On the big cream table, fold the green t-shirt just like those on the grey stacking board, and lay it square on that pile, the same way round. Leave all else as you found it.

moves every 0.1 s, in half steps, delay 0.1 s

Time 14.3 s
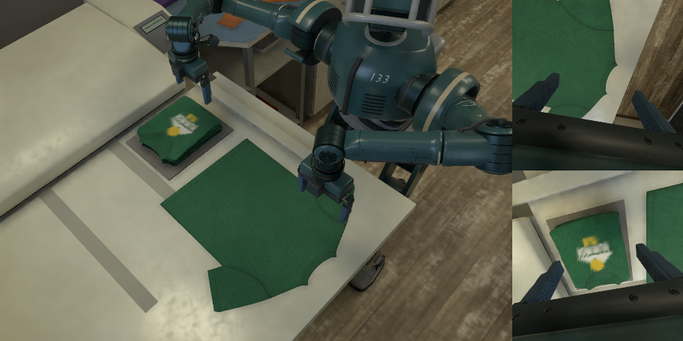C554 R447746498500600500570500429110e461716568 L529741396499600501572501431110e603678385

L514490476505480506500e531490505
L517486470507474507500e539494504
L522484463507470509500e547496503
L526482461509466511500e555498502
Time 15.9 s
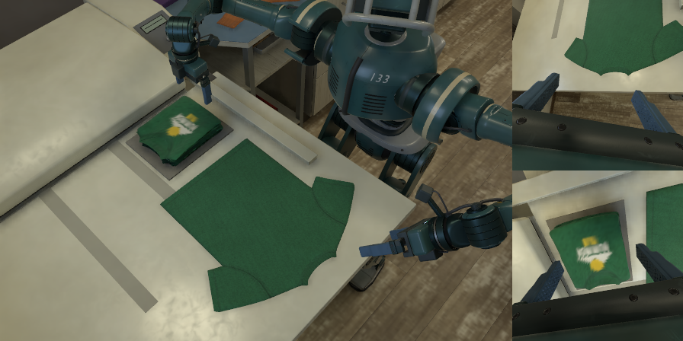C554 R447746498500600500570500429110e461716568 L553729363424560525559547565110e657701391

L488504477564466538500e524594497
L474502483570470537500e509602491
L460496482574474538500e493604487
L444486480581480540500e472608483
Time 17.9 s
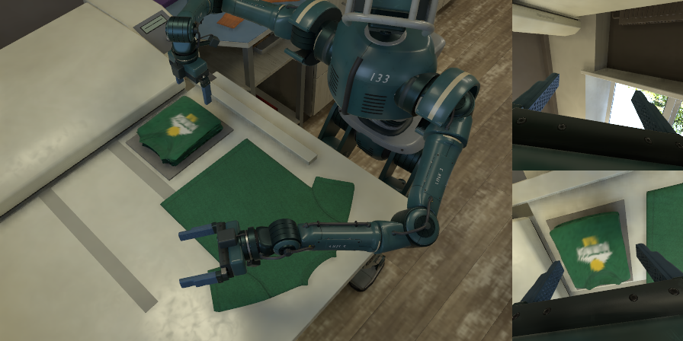C554 R447746498500600500570500429110e461716568 L447735366403521489510492401110e574739382

L488586543544490443500e459444512
L509578525534484444500e465446512
L525568509527478447500e469446511
L538556496521474452500e477452510
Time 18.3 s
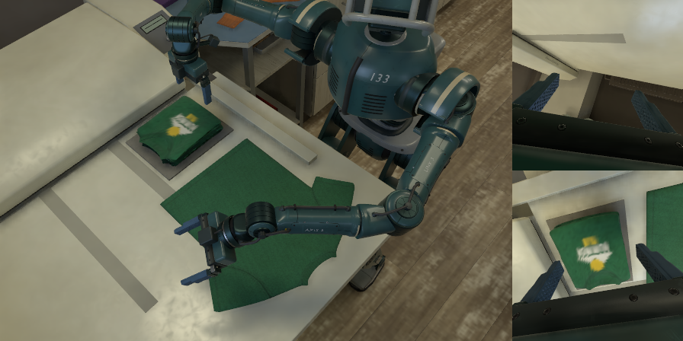C554 R447746498500600500570500429110e461717568 L447753372422561489524513404110e566728384

L543540489516472456500e481454510
L545530485510472461500e481460512
Re502492502 L546520481506470465500e485464512
L544510481505472471500e489464511
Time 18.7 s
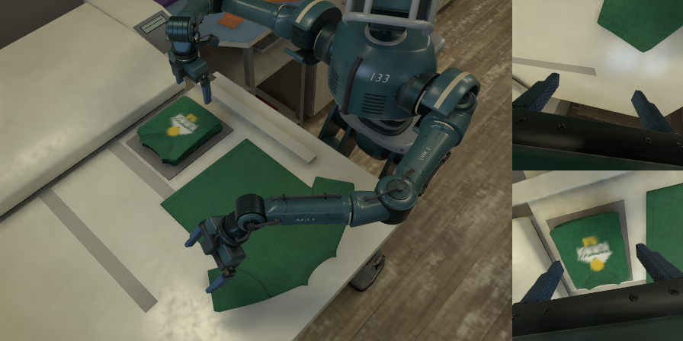C554 R447746498500600500570500429110e461715568 L457759369447583481548511413110e562718387

L540506482503474476500e489472511
L536498482502476480500e489478509
L531498487500480484500e493478509
L525498489501486488500e495480507
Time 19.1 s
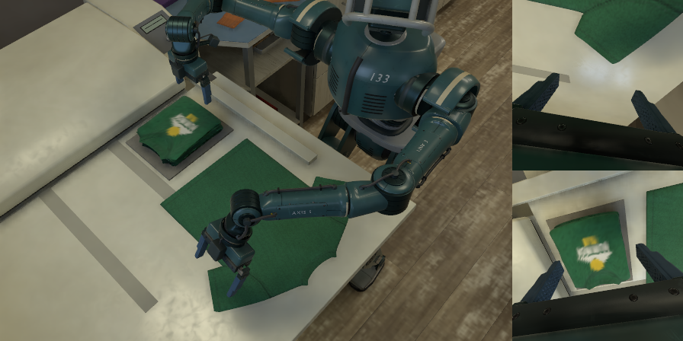C554 R447746498500600500570500429110e461716568 L466760365465590474565503424110e560713389

L517496492501490490500e495490507
L511496493499492494500e496492504
Le498496502
hold
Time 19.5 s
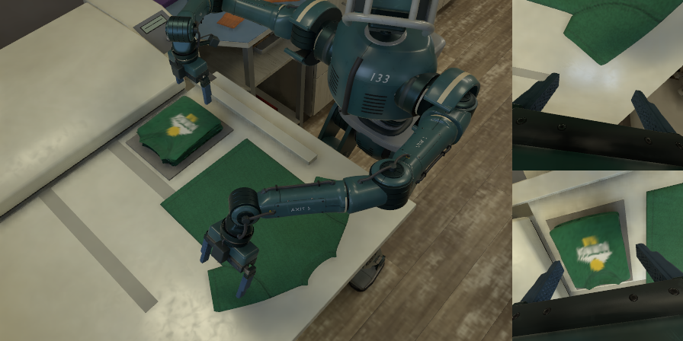C554 R447746498500600500570500429110e461716568 L468759363471591472569500428110e560711389

hold
R500500496500500500460 L500500500500500500460
R491502473500500500460 L500504500500500500460
R480504446500500500460 L498510498500500500460
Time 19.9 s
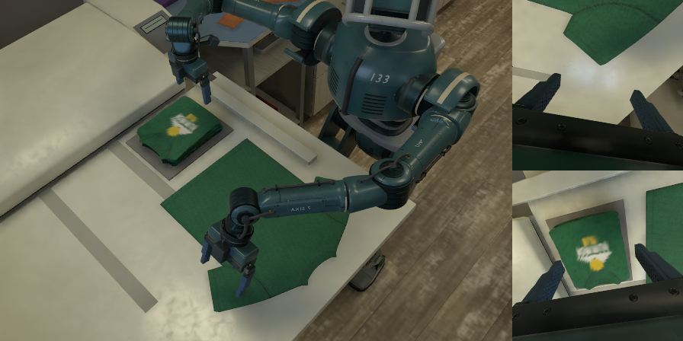C554 R446746496500600500570500429098e460716565 L468759364471591472569500428097e560711389

R474506428498500502460 L498514496500500500460
R472508421498500502460 L498514498500500500460
R471510417498500502460 L498514498500500500460
R471514413498500502464 L498516498500500500465
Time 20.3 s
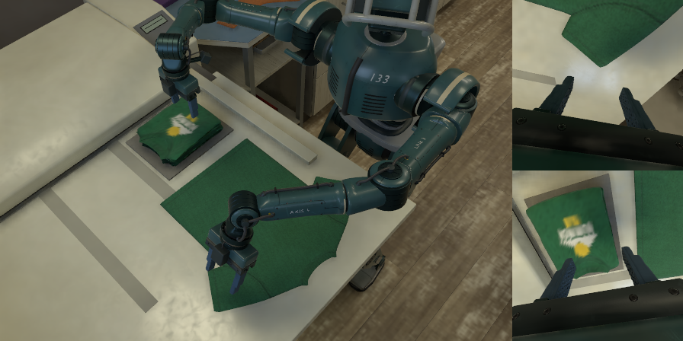C554 R440747479499600499570500429062e454715550 L468763363471591472569500428061e559713390

R471520411 L498518498
R473524410498500502500 L498518498
R475528412 L498520496
R477532414496500502500 L498520496
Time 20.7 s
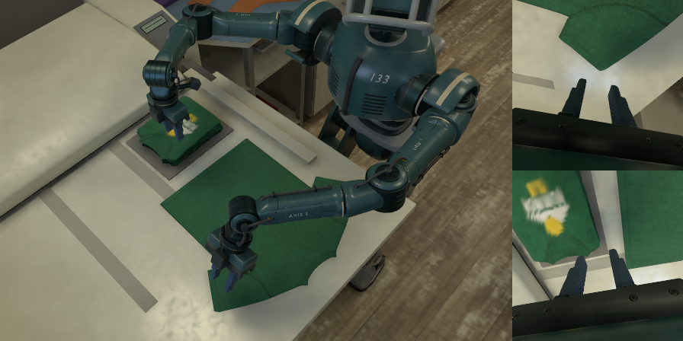C554 R434752459499600499570500428035e452715531 L467767363471591472569500428035e558715390

R479536418 L498520496
R482540425498502504500 L498518496
R487544433 L496520498
R490546439498500502500 L496520498
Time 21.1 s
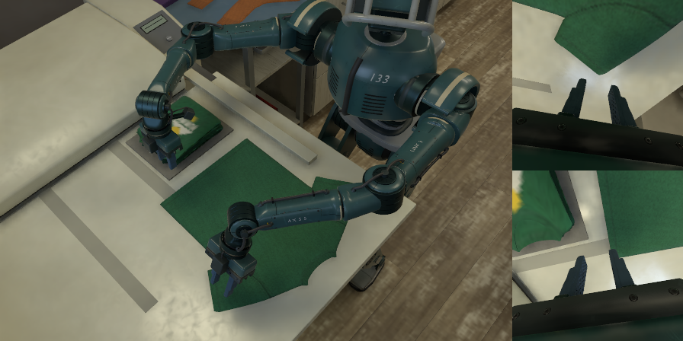C554 R430761442497600498569500428035e453718514 L467771362471591472569500428035e557718391

R492546447496500502500 L498516498
R495548454 L498516498
R498546462498500502500 L498516498
R501544468498500502500 L498514498
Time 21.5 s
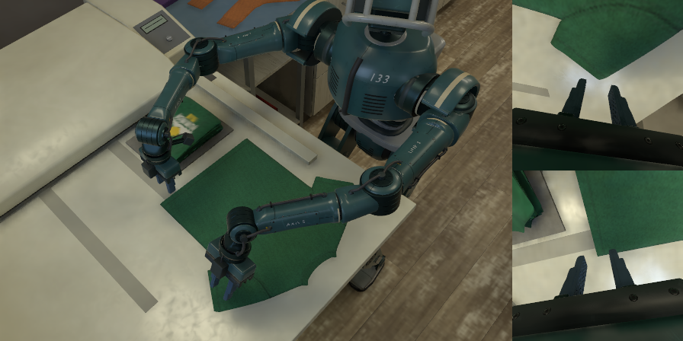C554 R429771431496600496569500428035e456722504 L466775361471591472569500428035e556720391

R501540474 L498510498
R502536480498500502500 L498510498
R501520488
hold
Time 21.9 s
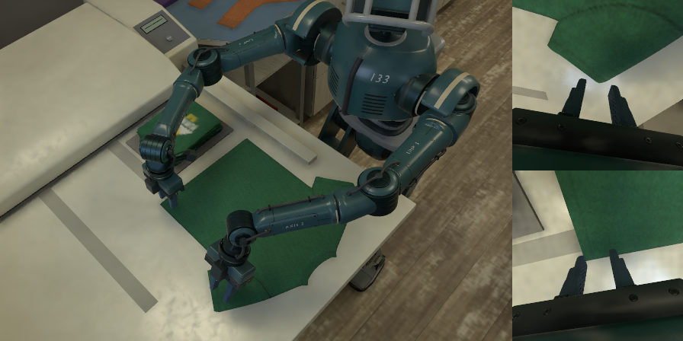C554 R429778426495600495569500428035e458725500 L465777361471591472569500428035e556721392

hold
hold
R500510498 L498510502
R500520498 L494522505
R500524498 L490526505
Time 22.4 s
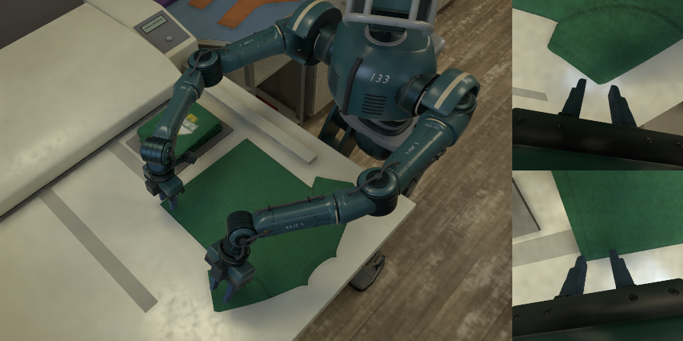C554 R429780426495600495569500428035e458726500 L465779362471591472569500428035e555723393

R498520496 L490522505
R498512498498498500500 L496512504
hold
R500500502500500500500 L500500500
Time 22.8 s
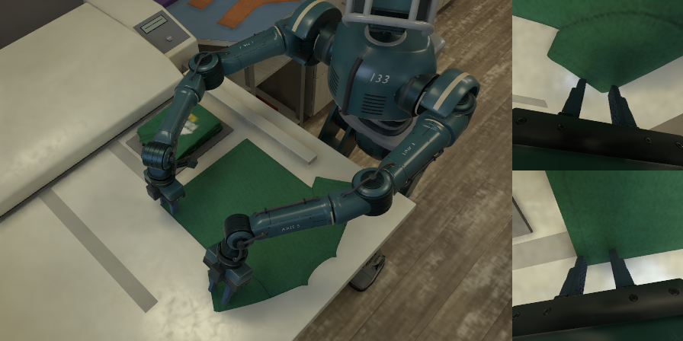C554 R429783426495600495569500428035e458728500 L464782362471591472569500428035e554724394

hold
hold
R500504500 L500504500
R500506500 L500506500
R500508500 L500506500
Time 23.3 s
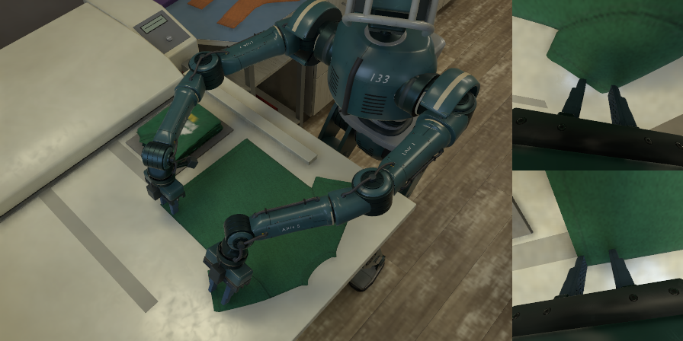C554 R429784426495600495569500428035e458728499 L464783362471591472569500428035e554725394

R500508500 L500506500
R500508500 L500506500
L498506500
L498508500
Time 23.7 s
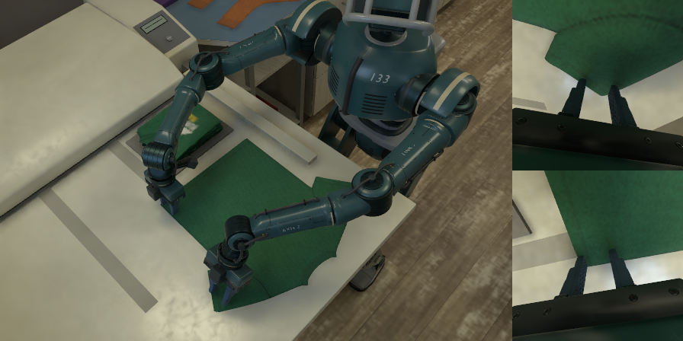C554 R429784426495600495569500428035e458728499 L464784362470591472569500428035e553725394

R500510500 L500508500
L500508498
R500508500 L500508498
hold
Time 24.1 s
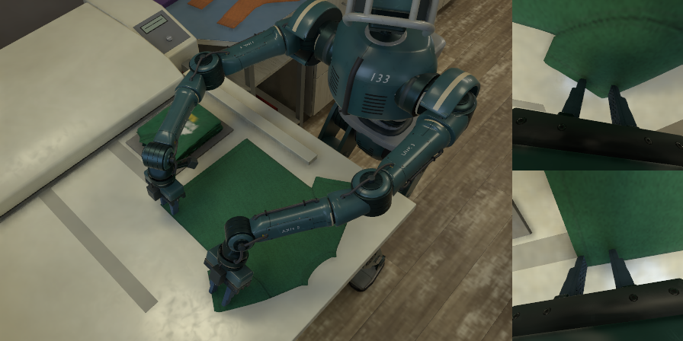C554 R429784426495600495569500428035e458728499 L464785362470591472569500428035e553726394

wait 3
R502508500500500500495 L500508500502500500494
R502508498
R502508498502500500493 L502510502502500498490
R504508496
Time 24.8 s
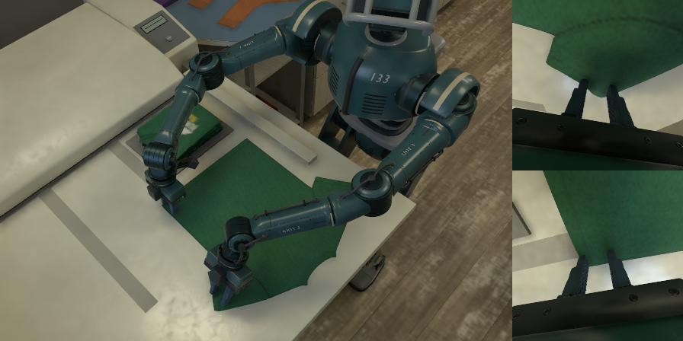C554 R429784425495600494569500428026e458728499 L464785362470591472569500428025e553726394

R504508498500500500496 L500510504500500500495
R504510498 L502510504
R502510498500500500494 L502510504502500500495
R504508496
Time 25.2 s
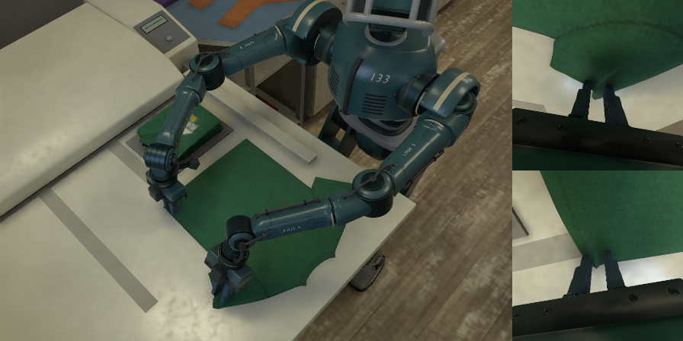C554 R430784425494600494569500428016e458728499 L464785363470591471569500428016e554726393

R504510496502500498496 L502510504502500498495
R504510496
R504508496500500500497 L502510502502500498497
R504508496 L502510502
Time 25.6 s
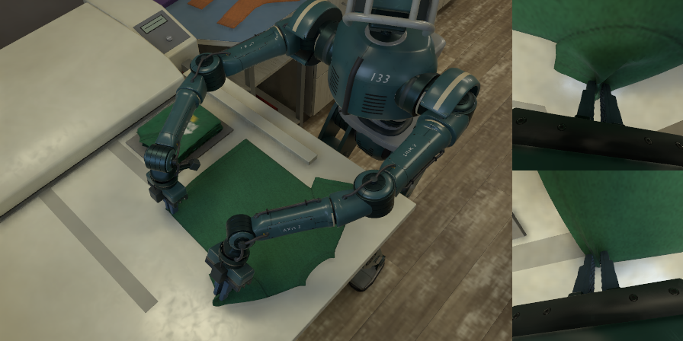C554 R431784424495600495569500428007e459728498 L465785364470591472569500428006e555726393

R504510498500500500495 L502508504500500500495
R506510495
L502510502
R502508498
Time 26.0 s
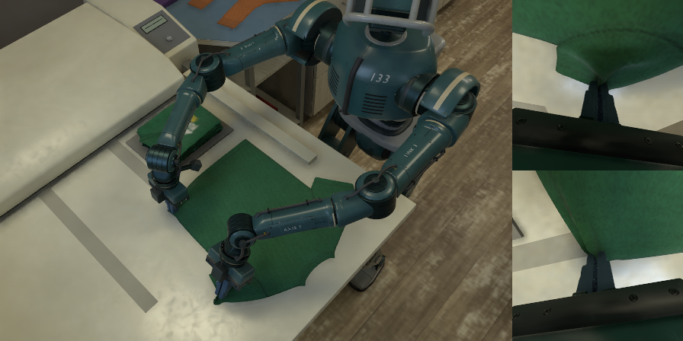C554 R432784423495600495569500428003e459728498 L465785364470591471569500428003e555726392

hold
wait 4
R500506500500500500500 L500498502
R500502500498500502500 L502486502
R502496500496500504500 L502474502
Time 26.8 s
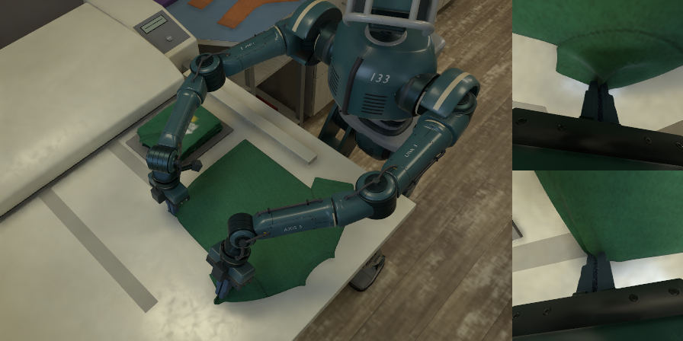C554 R432784423494600494569500428003e458728498 L465785365470591472569500428003e556725392

R502492500496500504500 L504468504498500502500
R502488502494500505500 L507468505
R504486504494500505500 L509466507498500502500
R504486504495500507500 L511462511498500502500
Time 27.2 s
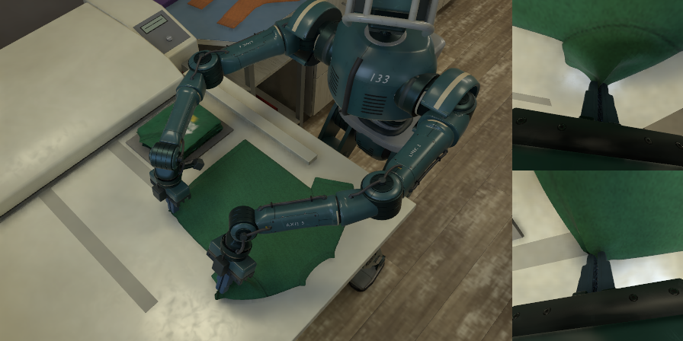C554 R433782424491599491569500428003e457727502 L466778366469591471569500428003e559721389

R505486506495500507500 L516462514498500502500
R507486505495500507500 L518462518496500502500e524468483
R507484507493500507500 L520464520496500502500
R509484509493500507500 L525464524498500502500
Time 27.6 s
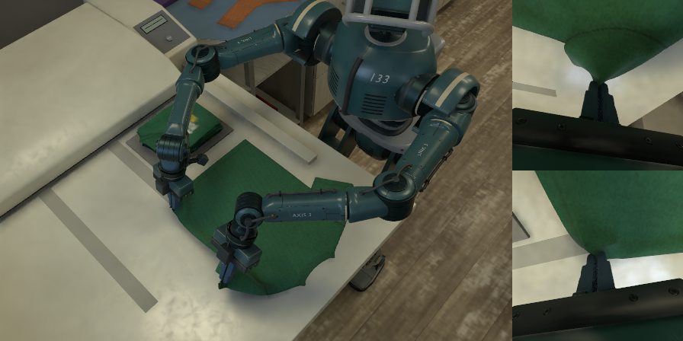C554 R434779425486598487569500428003e455726507 L470769369467589468569500428003e565715385

R509486509493500507500 L529466527498500502500
R511486509493500507500 L533468531496500502500
R513486513493500507500 L534470535496500502500
R514488515493500507500 L538474536498500502500
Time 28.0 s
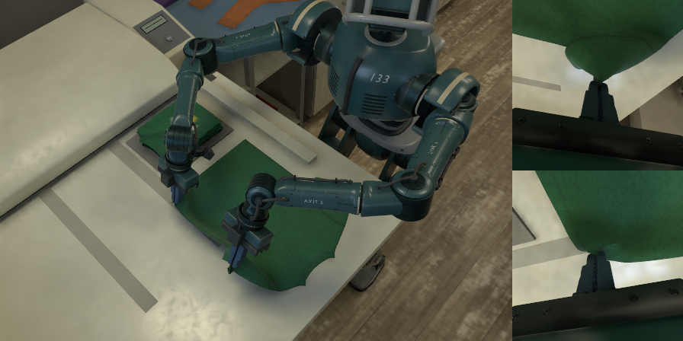C554 R436775427480596481569500428003e453725514 L477762375465587466569500428003e572710381

R514490515493500509500 L540478538498500502500
R516492514493500509500 L542484540496500504500e531480489
R518494514493500507500 L543488542
R516494514493500507500 L543494542498500502500
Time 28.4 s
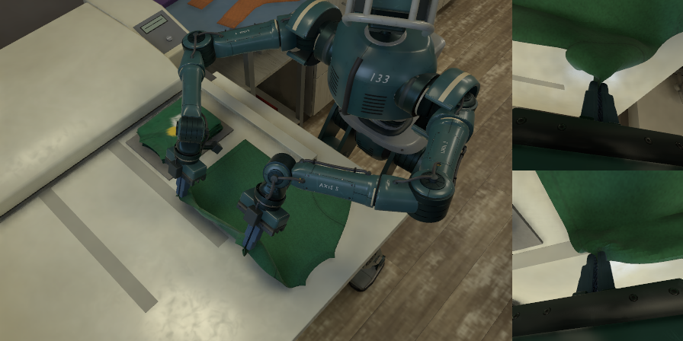C554 R440773431474593476569500427003e452724520 L486757384462585464569500428003e579706378

R516496514493498509500 L543500542496500502500
R516500514493498509500 L542506540496500502500
R516502514493500507500 L540512540496500502500
R515502512493500507500 L538516536496500502500e512496497
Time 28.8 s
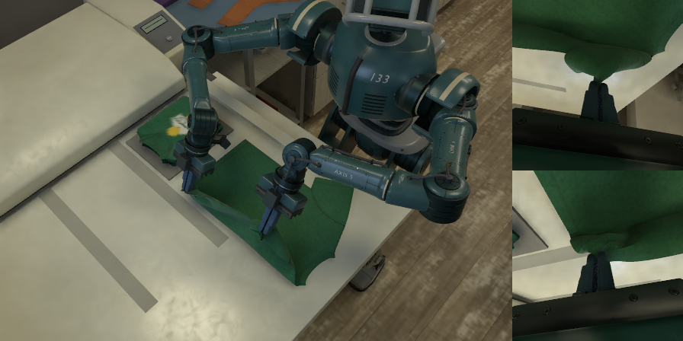C554 R443773434469590470569500428003e451725526 L495757393460584462569500428003e584706377

R513504513493500509500 L536520534498500502500
R511506513493500509500 L533524531498500502500
R511508511493500507500 L531530527496500502500
R509510509493500507500 L527532525496500502500
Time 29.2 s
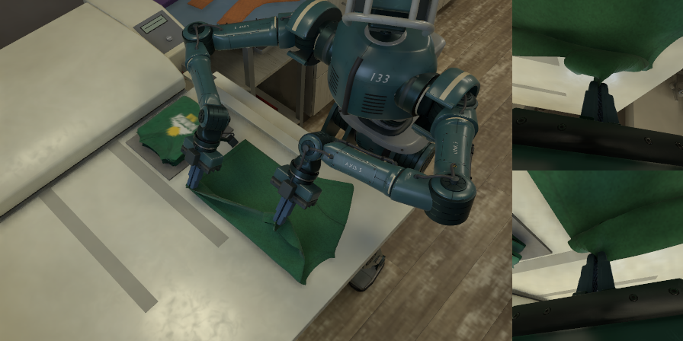C554 R447774437463586464569500428003e451726530 L504763401458581460569500427003e586707376

R509510507495500507500 L522532522498500502500
R509510505495500507500 L518534518498500502500
R507510505493500507500 L516534514496500502500
R505510506495500507500 L511534513496500502500
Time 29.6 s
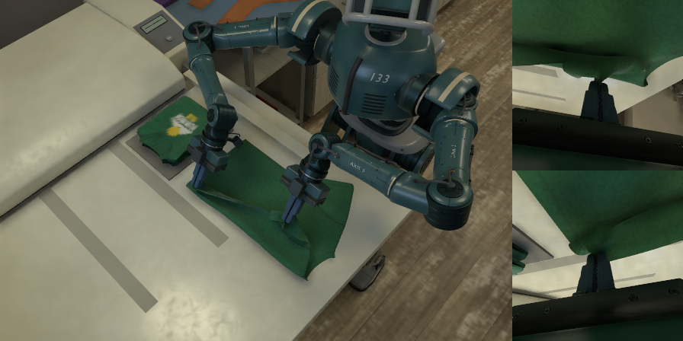C554 R448776438459582461569500428003e452728533 L508769405456580459569500427003e585711375

R504510504494500505500 L509532511498500502500e492514501
R502510502494500505500 L507532505498500502500e494512501
R502510502496498504500 L504530504498500502500e494516501
R500510502496500504500 L504530504498500502500e494518501
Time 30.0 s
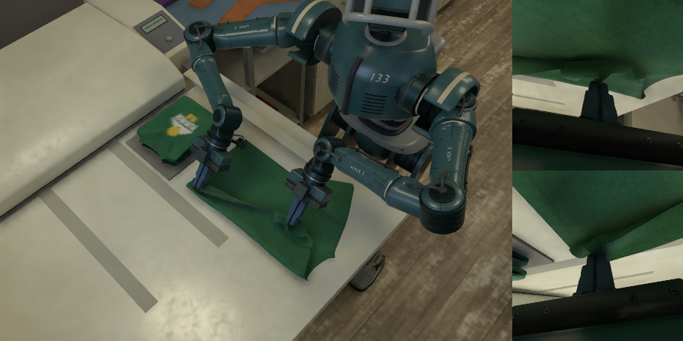C554 R449778439456579458569500428003e452730535 L510777407455578457569500427003e583714376

R500508500496500504500 L502524502
R500506500 L502514500
L500504500
hold
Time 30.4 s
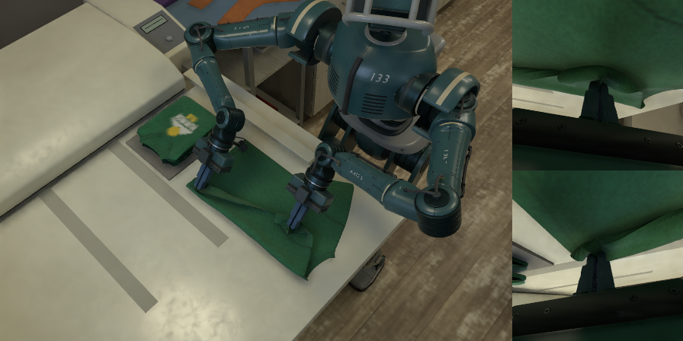C554 R449780439454577456569500428003e452730535 L510781407454578457569500427003e583716376

L500500500
R500498500498500500500 L500498498
R498494498496500502500 L495486494498500502500
R496490496496500504500 L489472491496500504500
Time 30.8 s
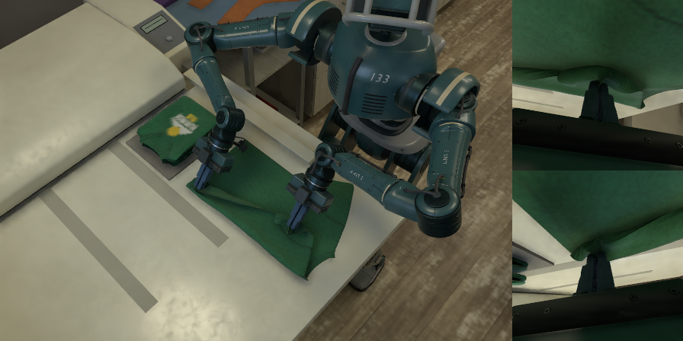C554 R449779439453576455569500428003e452730536 L509779407453577456569500427003e583716375

R495486494495500507500 L486464485494498505500
R493484493493500507500 L482460482494498505500
R491484493493500509500 L478458478494500505500
R491484491493500509500 L475458476494500505500e504476502
